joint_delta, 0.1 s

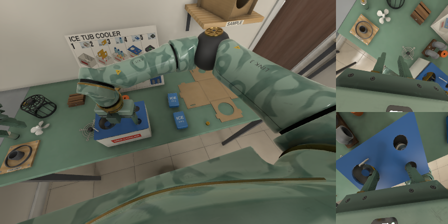R joints 96 -2 -97 93 -126 101 82, 390 88 113, 3 0 -100, -29 -96 -1, 73. L joints 105 86 -89 133 -136 108 36, 399 388 211, 27 12 -95, 41 -91 0, 34. Torso joints 298. Base. Camera 147 -19 518, 50 -15 -85, -28 -96 0

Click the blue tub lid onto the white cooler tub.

R495502497501496496502490
